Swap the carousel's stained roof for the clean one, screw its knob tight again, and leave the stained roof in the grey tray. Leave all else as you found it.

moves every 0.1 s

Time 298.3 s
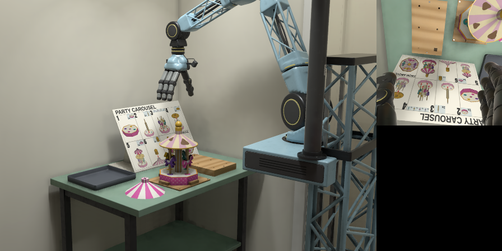C511 R487569785500600499438499422152t500408676i530590678m500590678r470590678e572457720

hold
Ri500503499r500503499
Ri500513494r500513494
Ri500520490r500520490
Ri500528482r500528482
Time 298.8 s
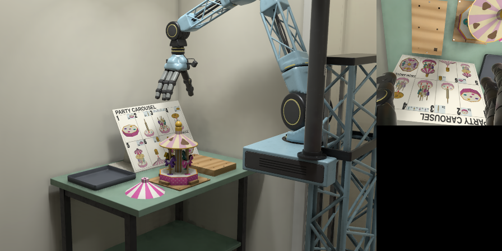C511 R487569785500600499438499422152t500408676i530605671m500590678r470605671e572457720

Ri500522485r500522485
Ri500515489r500515489
Ri500507494r500507494
hold
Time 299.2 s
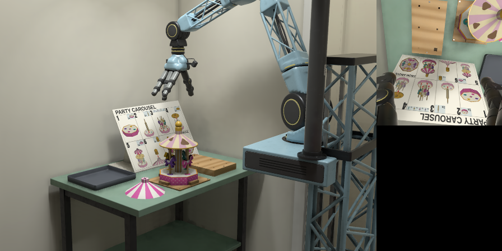C511 R487569785500600499438499422152t500407676i530623659m500590678r470623659e572457720

Ri500501499r500501499
R500500497500511500500t500504500m500497500
R500499493501528500500t500507500m500493500
R500498488501539500500t500510500m500490500
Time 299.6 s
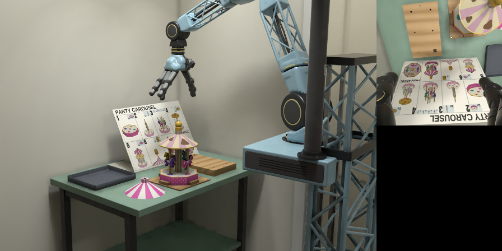C511 R486568783500600500419500441149t500413676i530622659m500585679r470622659e571456718

R501498484500542500500t500511500m500490500
R501499481500541500500t500510499m500490499
R500498479500540500500t500508499m500489499
R501498476500540500500t500506499m500489499
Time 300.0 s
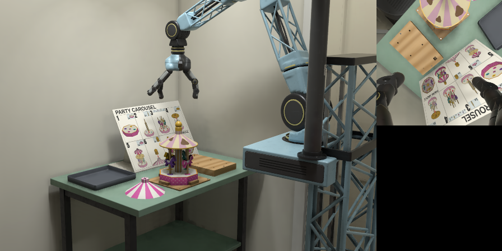C511 R487568775500600500400500499124t500424676i530623659m500571678r470623659e570453710

R501498477500541501500t500506500m500490500
R501498477500541501500t500507500m500490500
R501498477499539500500t500508500m500489500
R500498477499538500500t500509500m500488500
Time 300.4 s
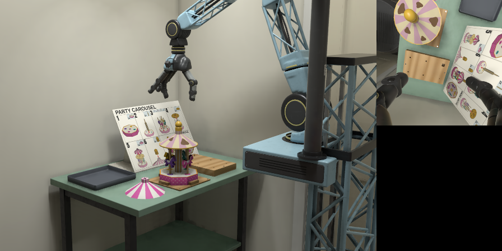C511 R487567765500600500417500556104t500431676i530623659m500559678r470623659e571450701

R501499478500539500500t500509500m500488500
R501498477500539500500t500509500m500488500
R501499477500538500500t500508500m500488500
R500499478500538500500t500509500m500488500
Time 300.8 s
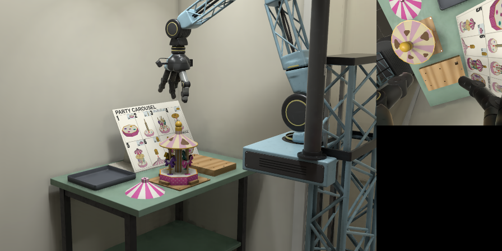C511 R488567756500600501462499592081t500440676i530623659m500544678r470623659e573448694

R500499477499539501500t500509500m500488500
R501499477499539501500t500509500m500489500
R501500478500538500500t500510500m500495500
R500501478500537500500t500511500m500496500
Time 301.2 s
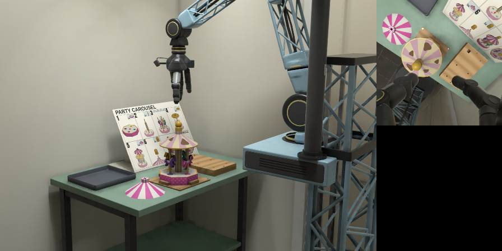C511 R488566746500600501519500598060t500450676i530623659m500534678r470623659e575446689

R500501478499537500500t500512500
R501502479499537500500t500512500
R501504480500537500500t500502500m500497500
R500507480500537500500t500509498i500499500m500484496r500499500
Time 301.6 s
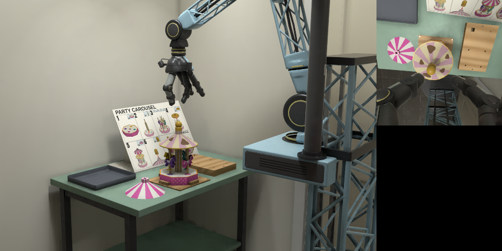C511 R489568737500600500568500573048t500460676i530623659m500531678r470623659e577445684

R500508480500537500500t500502500i500502498m500500501r500502498
R501510484500538500500t500502500m500502501
R500511488500540501500t500502501m500508502
R500511493499540501500i500505496r500505496
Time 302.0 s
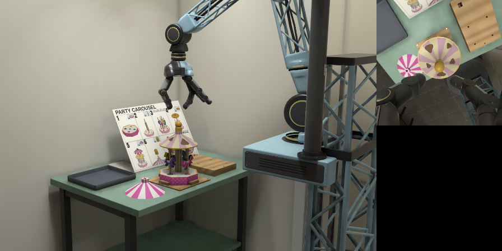C511 R489572730500600500597500524043t500464676i530621660m500530678r470621660e577445682

R501509497499540500500t500503500i500505496r500505496
R500506499500533500500i500503497r500503497
R500503500500517500500m500501500
R500501500500504500500i500501499r500501499
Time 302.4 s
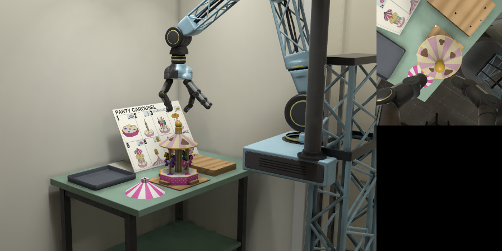C511 R489575730500600500599500486043t500465676i530622659m500532678r470622659e576445682

R500500500i500503497r500503497
hold
R501503500i500502498m500499500r500502498
R501511501t500505499i500501499m500493498r500501499
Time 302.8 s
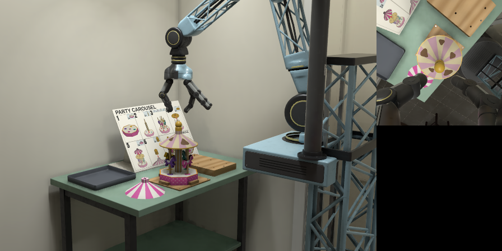C511 R489575730500600500599500486043t500466676i530623659m500532678r470623659e576445682

R500521501t500501500i500502498m500499500r500502498
R500528500t500503499m500496499
R500530500t500508498i500499500m500489497r500499500
R500527500t500501500i500504496m500501500r500504496
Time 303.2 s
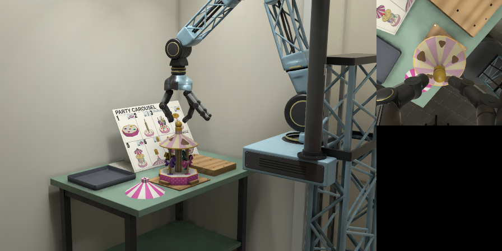C511 R489587730500600500599500487029t500471675i530619662m500523676r470619662e570447684

R500521500t500499501m500503501
R500514500i500503497m500507502r500503497
R501508500i500503497r500503497
Ri500503497r500503497
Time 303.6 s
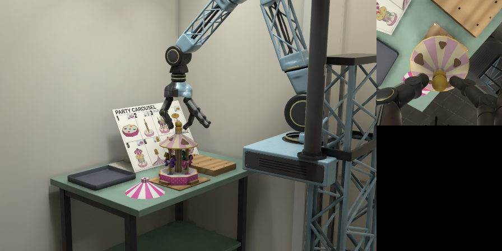C511 R489593730500600500599500486037t500469676i530618663m500529678r470618663e566449686

Ri500503497r500503497
Ri500503497r500503497
hold
Rt500503500i500508493m500498500r500508493
Rt500507500m500494500
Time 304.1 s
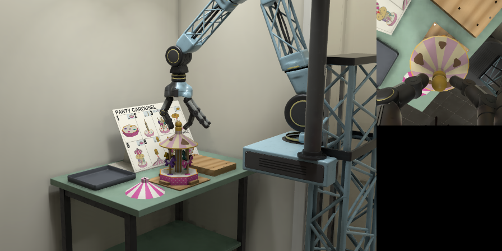C511 R489593730500600500599500486036t500470676i530618663m500529678r470618663e566449686

R500499500500499500500t500510500m500491500
Rt500511500m500489500
R500500500t500506498i500502498m500492498r500502498
Rt500514494i500499501m500478491r500499501
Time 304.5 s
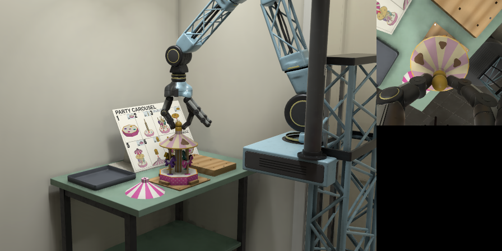C511 R489592730500600500599500487023t500476676i530621660m500522678r470621660e566448686

R500501500500499500500t500523489i500495504m500465482r500495504
R500500500t500526488i500492506m500462480r500493506
R500499500500499500500t500526488i500491507m500461480r500491507
Ri500492506r500492506
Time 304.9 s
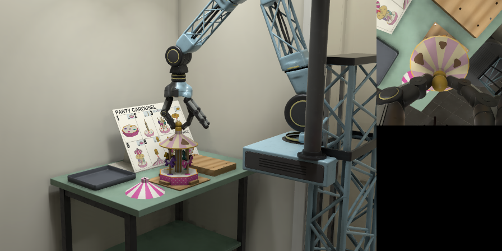C511 R489593730500600500599500488020t500478675i530613666m500521677r470614666e566449686

R500498500500498500500i500492505r500494504
R500498500500496500500i500496503
R500498500500495500500i500496502r500497502
R500498500500493500500i500496502r500495503
